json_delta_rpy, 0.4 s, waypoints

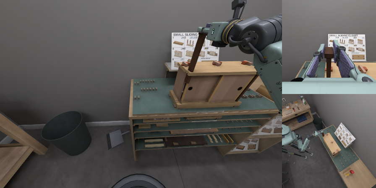R 732 -316 486, 100 -1 -1, -1 -100 1, 23. Base. Camera 243 -5 511, 80 -4 -60, -6 -100 0

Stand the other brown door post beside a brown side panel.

{"arm": {"position": {"x": -0.2, "y": 0.0, "z": -114.1}, "rotation": {"roll": 0.0, "pitch": 0.2, "yaw": 0.2}, "grip": 0.00}, "base": {"forward": 0.1, "left": 0.0, "turn_left": 0.0}}
